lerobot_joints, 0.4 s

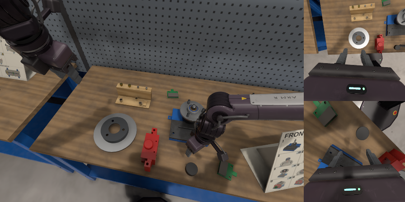R joints 94 48 -120 121 -65 -12 128, 362 -190 113, 1 0 -100, -52 85 -1, 74. L joints 154 53 -121 121 -83 26 -47, 440 232 455, 30 0 -96, -33 -94 -10, 43. Torso joints 864. Base. Head 0 50. Camera 132 0 720, 64 0 -77, 0 -100 0
{"right_j1.pos": 93.7, "right_j2.pos": 48.3, "right_j3.pos": -119.7, "right_j4.pos": 120.9, "right_j5.pos": -65.2, "right_j6.pos": -12.1, "right_j7.pos": 128.2, "right_grip.pos": 67, "left_j1.pos": 153.6, "left_j2.pos": 52.6, "left_j3.pos": -121.0, "left_j4.pos": 121.2, "left_j5.pos": -83.0, "left_j6.pos": 26.4, "left_j7.pos": -47.5, "left_grip.pos": 39, "t1.pos": 863.6, "forward.pos": 0.0, "left.pos": 0.0, "turn_left.pos": 0.0, "pan.pos": 0.0, "tilt.pos": 50.4}

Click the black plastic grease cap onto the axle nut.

{"right_j1.pos": 87.2, "right_j2.pos": 47.8, "right_j3.pos": -123.6, "right_j4.pos": 125.2, "right_j5.pos": -60.7, "right_j6.pos": -21.7, "right_j7.pos": 126.5, "right_grip.pos": 67, "left_j1.pos": 153.5, "left_j2.pos": 52.6, "left_j3.pos": -121.0, "left_j4.pos": 121.1, "left_j5.pos": -82.9, "left_j6.pos": 26.3, "left_j7.pos": -47.5, "left_grip.pos": 39, "t1.pos": 863.8, "forward.pos": 0.0, "left.pos": -0.2, "turn_left.pos": 0.0, "pan.pos": 0.0, "tilt.pos": 50.4}
